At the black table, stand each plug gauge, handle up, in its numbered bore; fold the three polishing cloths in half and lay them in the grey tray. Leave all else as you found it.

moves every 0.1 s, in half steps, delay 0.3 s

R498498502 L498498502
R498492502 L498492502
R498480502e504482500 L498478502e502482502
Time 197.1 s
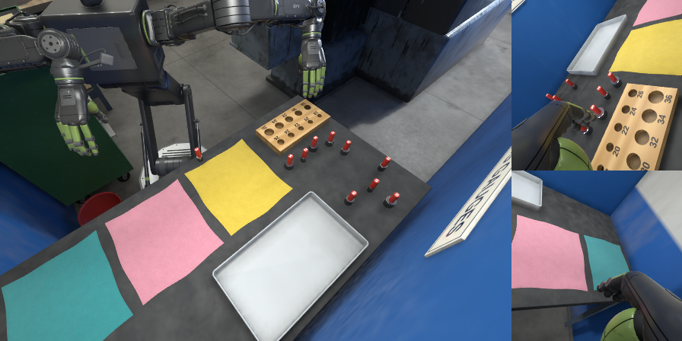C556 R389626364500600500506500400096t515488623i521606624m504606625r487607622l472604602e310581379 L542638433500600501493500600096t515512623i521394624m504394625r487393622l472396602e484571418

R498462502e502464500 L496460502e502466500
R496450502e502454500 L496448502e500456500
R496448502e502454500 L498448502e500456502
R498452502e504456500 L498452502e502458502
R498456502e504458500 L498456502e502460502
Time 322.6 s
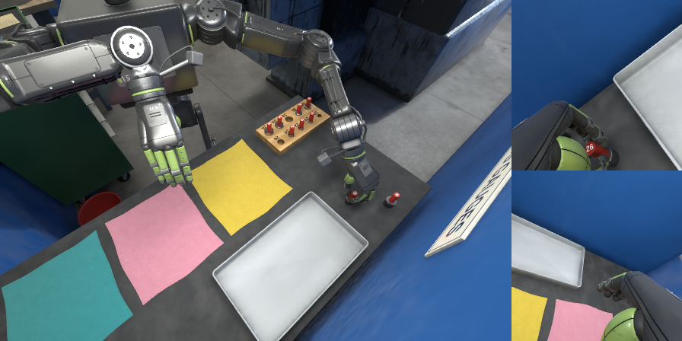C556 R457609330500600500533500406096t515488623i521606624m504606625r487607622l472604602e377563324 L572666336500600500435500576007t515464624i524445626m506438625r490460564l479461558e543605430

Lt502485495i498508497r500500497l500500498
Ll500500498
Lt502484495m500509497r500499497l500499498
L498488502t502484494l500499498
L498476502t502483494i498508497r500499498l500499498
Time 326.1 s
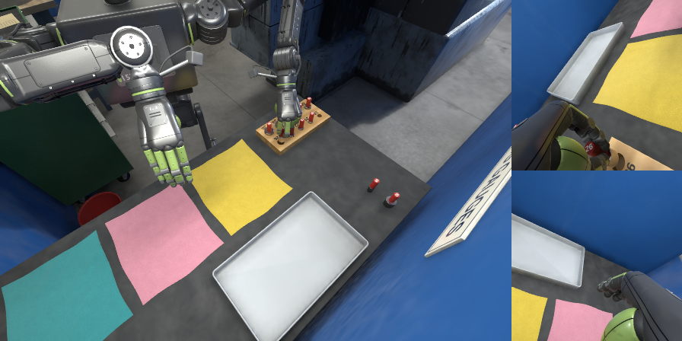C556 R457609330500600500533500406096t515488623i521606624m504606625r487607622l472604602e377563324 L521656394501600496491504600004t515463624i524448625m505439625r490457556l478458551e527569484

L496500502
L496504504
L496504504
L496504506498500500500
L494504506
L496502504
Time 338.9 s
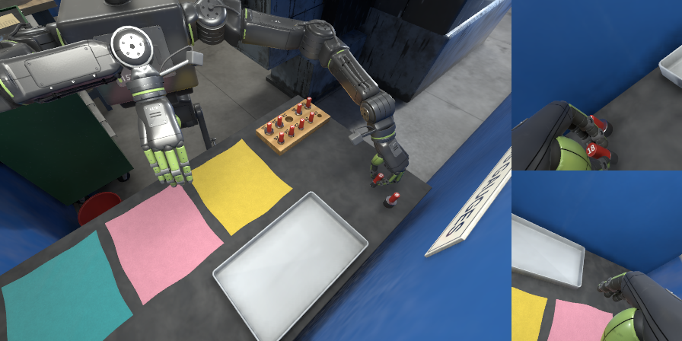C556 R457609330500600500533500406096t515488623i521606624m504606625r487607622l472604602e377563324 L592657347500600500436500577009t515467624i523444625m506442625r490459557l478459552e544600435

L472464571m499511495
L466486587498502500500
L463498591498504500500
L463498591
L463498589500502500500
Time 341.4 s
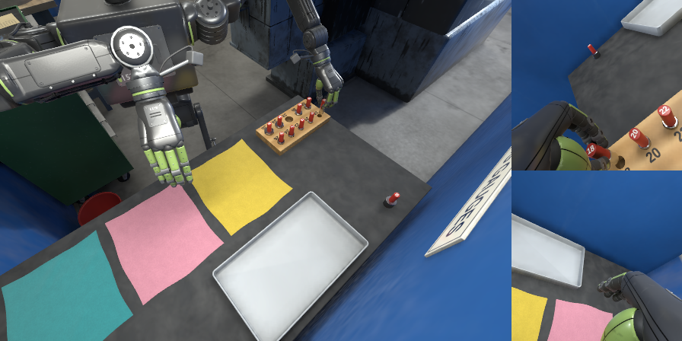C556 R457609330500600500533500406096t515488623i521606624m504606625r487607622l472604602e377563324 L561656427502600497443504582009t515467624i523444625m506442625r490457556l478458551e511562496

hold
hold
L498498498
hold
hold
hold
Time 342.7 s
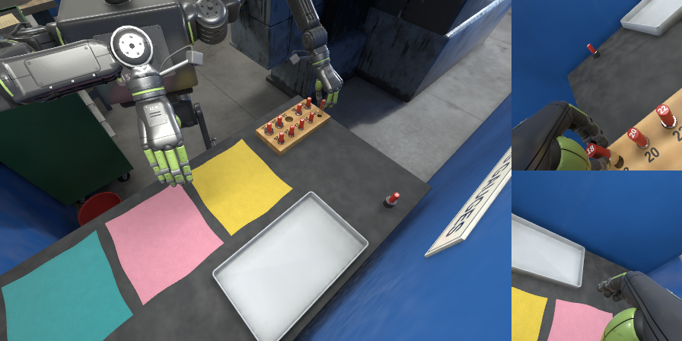C556 R457609330500600500533500406096t515488623i521606624m504606625r487607622l472604602e377563324 L561656427502600498443503582009t515467624i523444625m506442625r490457556l478458551e512562496

Lt500485495i499505499m499511495
L496500500t500483494i499506498m499512494
L496500500t500482494i499507498
L498500500
L498500500
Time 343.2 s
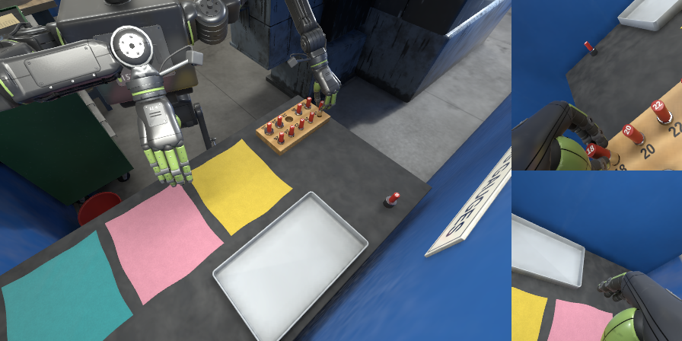C556 R457609330500600500533500406096t515488623i521606624m504606625r487607622l472604602e377563324 L560658427504600499443503582009t515467624i523444625m506442625r490457556l478458551e511564497

L498502500
hold
L498500500
L496500500
L496502500
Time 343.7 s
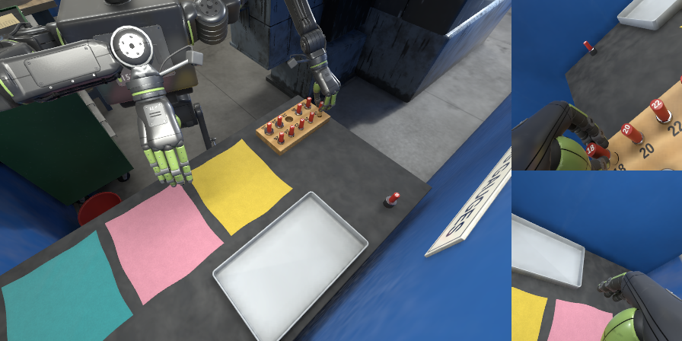C556 R457609330500600500533500406096t515488623i521606624m504606625r487607622l472604602e377563324 L560659427504600499443503582008t515466624i524445625m505442625r490457556l478458551e512565497

L498502500
L498502500
L496504500
L496504500
L498504500
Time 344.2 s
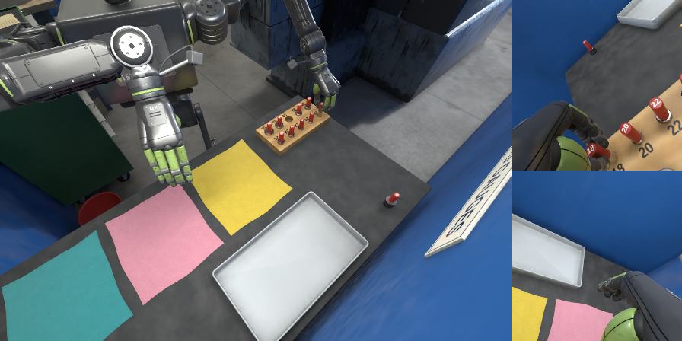C556 R457609330500600500533500406096t515488623i521606624m504606625r487607622l472604602e377563324 L560660427504600499443503582008t515466624i524445625m505442625r490457556l478458551e512566497

L496506500
L496506500
L498504500
L498502500
L496502500
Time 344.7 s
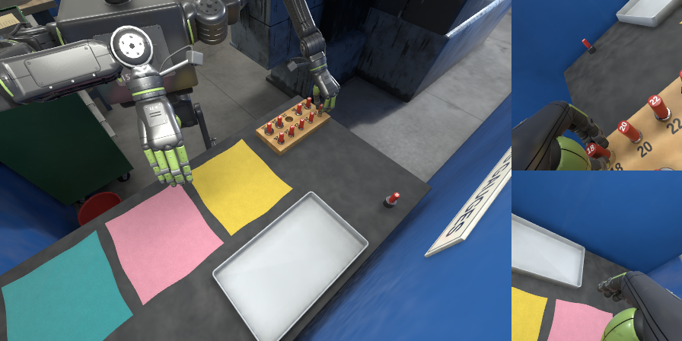C556 R457609330500600500533500406096t515488623i521606624m504606625r487607622l472604602e377563324 L560662427504600499442503582008t515466624i524445625m505442625r490457556l478458551e512568498

hold
L496500500
L496502500
hold
L498500502
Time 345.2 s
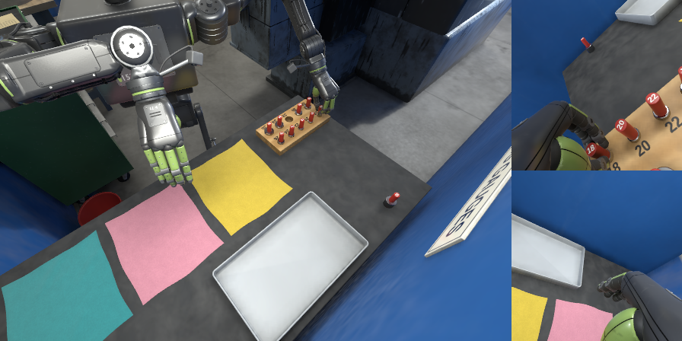C556 R457609330500600500533500406096t515488623i521606624m504606625r487607622l472604602e377563324 L560663427504600499443503582008t515466624i524445625m505442625r490457556l478458551e512569498

L498502502
hold
L498498500
hold
L498498500
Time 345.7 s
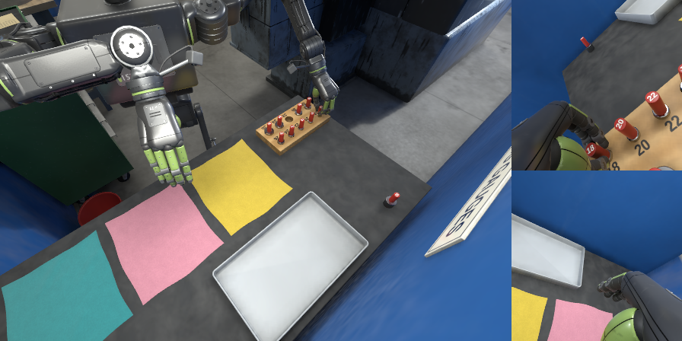C556 R457609330500600500533500406096t515488623i521606624m504606625r487607622l472604602e377563324 L560664427504600499443503582007t515466624i524445625m505442625r490457556l478458551e513570498

hold
hold
hold
Lt500487495i499504498m500510495
L496498500t500495499i500501500m500503499
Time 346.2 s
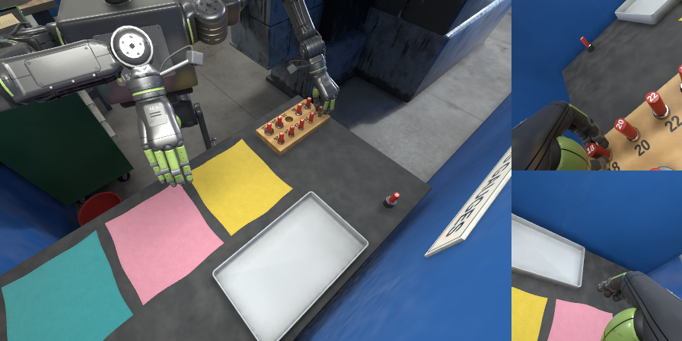C556 R457609330500600500533500406096t515488623i521606624m504606625r487607622l472604602e377563324 L560664427504600499443503582008t515466624i524445625m505442625r490457556l478458551e513570498

Lt500501500i500499500m500499500
Lt500503500i500497500m500497500
Lt500505500i500495500m500495500
Lt500515500i500484500m500485499r500502504l501502503
L498498500t500512500i500483500m501485499r500501503l500501503
Lt500507500i500488500m501490500r500502507l500501504
Li500496500m501498500r500500504l500501502
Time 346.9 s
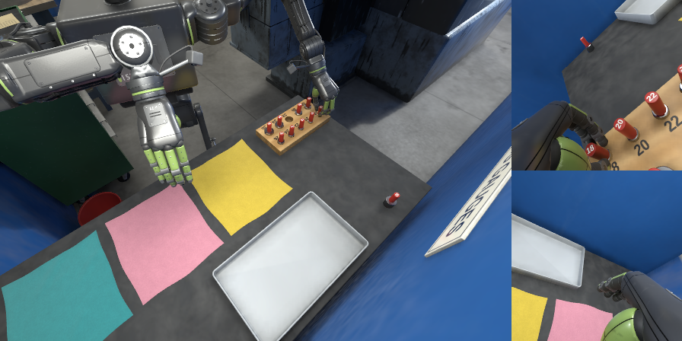C556 R457609330500600500533500406096t515488623i521606624m504606625r487607622l472604602e377563324 L560664427504600500443502582017t514471624i524440625m505438625r490457556l478458551e512570498

Lr500500504l501502504
Lm500501500r500500502
Lr500500502l501501503
Lr500500502
Ll500500502
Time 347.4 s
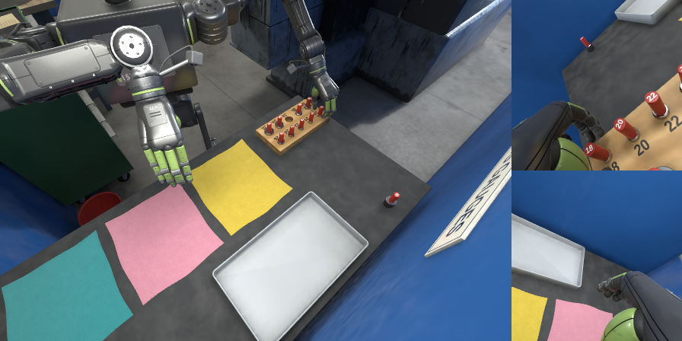C556 R457609330500600500533500406096t515488623i521606624m504606625r487607622l472604602e377563324 L560664427504600499443503582039t514480624i524426625m506426625r490459563l478461557e513570498

Lr500501501
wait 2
L498488500
L498476500
L496462500
L498452498
L505444482
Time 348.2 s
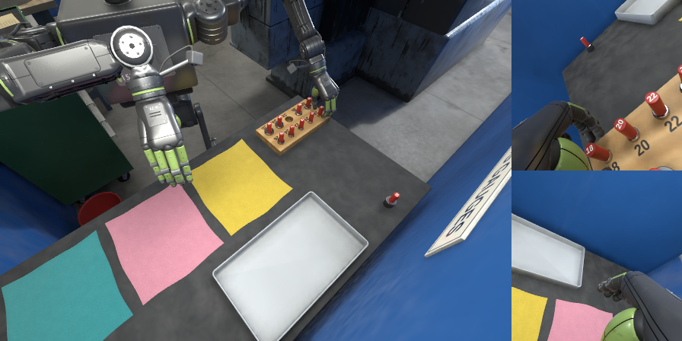C556 R457609330500600500533500406096t515488623i521606624m504606625r487607622l472604602e377563324 L560663427504600499443503582039t514480624i524426625m506426625r490460566l478461560e513569497

L513444460500498500500e508486488
L524466435500496500500e532522483
L534488419500494500500e557540466
L541498411500494500500e565546456
L541498409500494500500e563548450
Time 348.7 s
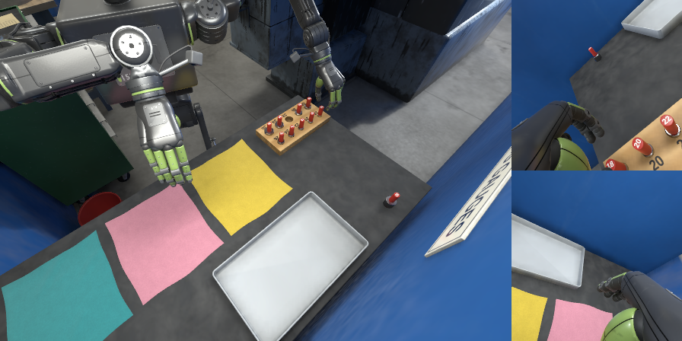C556 R457609330500600500533500406096t515488623i521606624m504606625r487607622l472604602e377563324 L562650423504600500442502582039t514480624i524426625m506426625r490460566l478461560e512560495

L539496409500494500500
L537496411500492500500
L536496413498492500500
L536496415498494500500
L538496413500494500500
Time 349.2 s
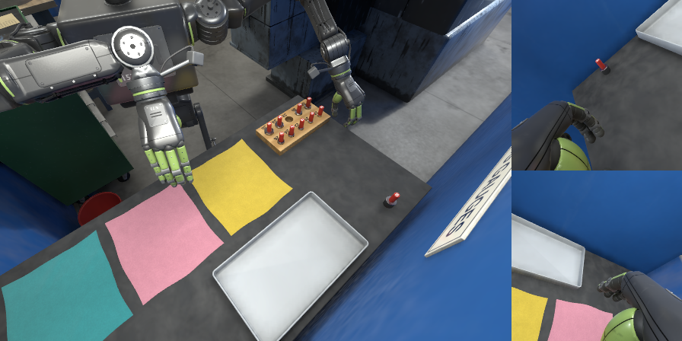C556 R458609330500600500533500406096t515488623i521606624m504606625r487607622l472604602e377563324 L573649399503600500438501578039t514480624i524426625m506426625r490460566l478461560e528571482

L539496411500492500500
L539496411500492500500
L539496411498494498500
L536496413498494498500
L536496415500494500500e513534400
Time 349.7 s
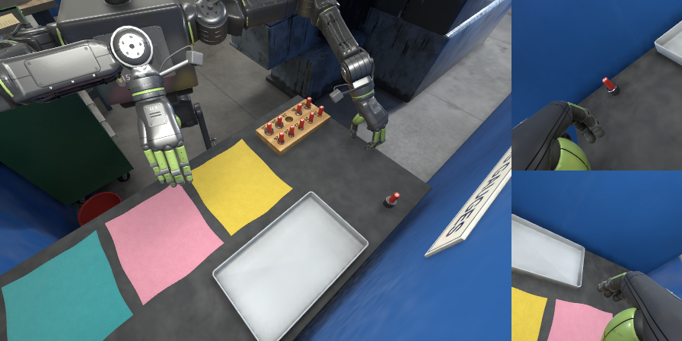C556 R457609330500600500533500406096t515488623i521606624m504606625r487607622l472604602e377563324 L584649375501600501432500574039t514480624i524426625m506426625r490460566l478461560e541584462

L538496413500494500500e505526394
L538496413500492498500
L534502421500494498500
L530508431500496498500
L519522455
